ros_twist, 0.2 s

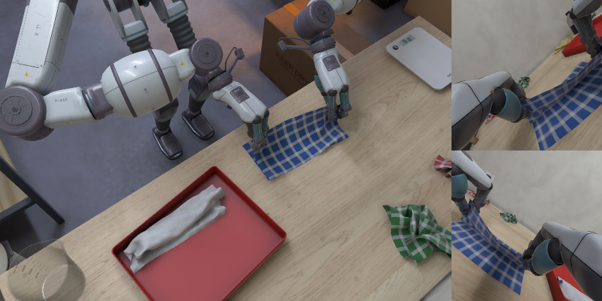R 675 -88 911, 41 1 -91, 91 5 41, 0, tips 18 52 153, 30 62 155, 4 59 154. L 726 133 911, 41 0 -91, -87 29 -39, 0, tips 18 -54 153, 31 -63 155, 6 -64 156. Base. Camera 1067 -472 1790, -41 29 -87, 58 81 0

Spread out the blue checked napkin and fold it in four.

right_twist: {linear: {x: -0.066, y: 0.004, z: -0.062}, angular: {x: 0.00, y: -0.22, z: -0.02}}
right_gripper: {position: 0.000}
right_thumb: {thumb_x: 0.000, thumb_y: 0.000, thumb_z: 0.000}
right_index: {index_x: 0.000, index_y: 0.000, index_z: 0.000}
right_middle: {middle_x: 0.000, middle_y: 0.000, middle_z: 0.000}
left_twist: {linear: {x: -0.057, y: 0.007, z: -0.062}, angular: {x: 0.00, y: -0.21, z: -0.04}}
left_gripper: {position: 0.000}
left_thumb: {thumb_x: 0.000, thumb_y: 0.000, thumb_z: 0.000}
left_index: {index_x: 0.000, index_y: 0.000, index_z: 0.000}
left_middle: {middle_x: 0.000, middle_y: 0.000, middle_z: 0.000}
cmd_vel: {linear: {x: 0.000, y: 0.000}, angular: {z: 0.00}}
